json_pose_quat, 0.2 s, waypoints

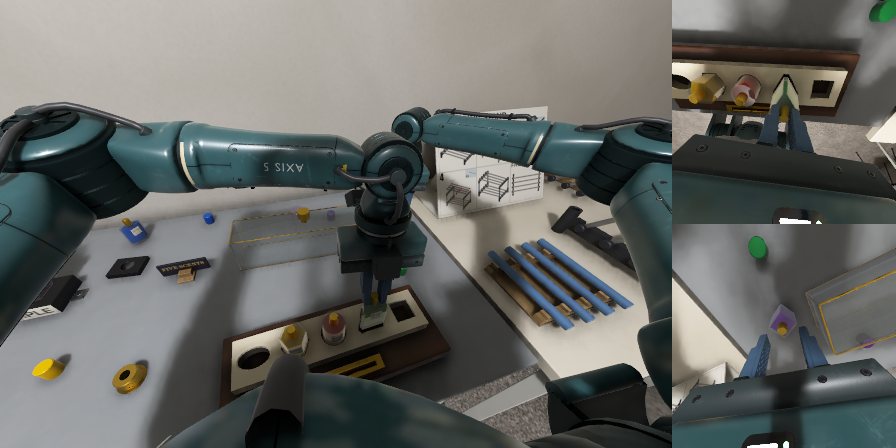R 535 -244 106, 0 0 -100, 17 98 0, 41. L 292 -110 141, -17 1 -99, -7 -100 0, 14. Base. Camera 112 -15 459, 74 -14 -66, -18 -98 0
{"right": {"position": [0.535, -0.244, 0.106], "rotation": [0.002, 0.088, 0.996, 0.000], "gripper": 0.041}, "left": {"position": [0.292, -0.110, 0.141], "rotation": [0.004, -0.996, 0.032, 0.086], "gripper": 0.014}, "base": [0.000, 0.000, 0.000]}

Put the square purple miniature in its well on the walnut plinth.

{"right": {"position": [0.535, -0.245, 0.102]}, "left": {"position": [0.292, -0.110, 0.139], "gripper": 0.000}}
